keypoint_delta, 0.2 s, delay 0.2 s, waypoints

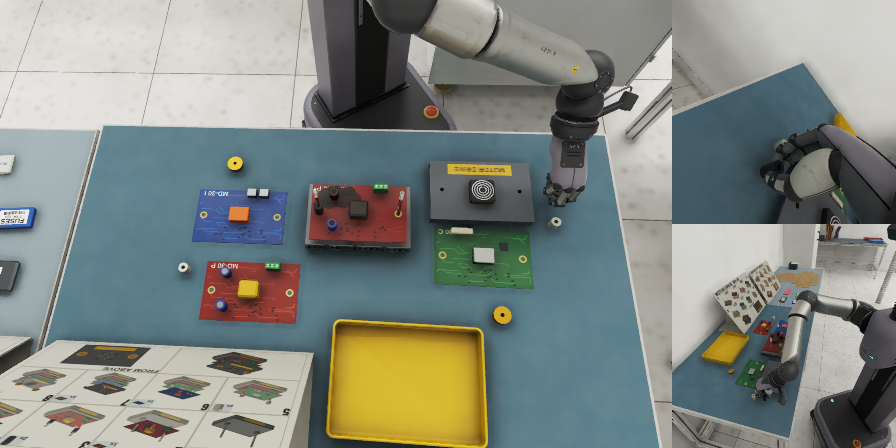R 337 743 344, 0 100 1, -5 0 -100, 8, tips 13 29 104, 20 50 105, 5 48 105, -9 36 47. Base. Camera 775, -4 93 36, 100 5 0

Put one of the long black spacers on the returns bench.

R499508501501501491502501507t500507498i499494499m500496498r500500500 B500500500
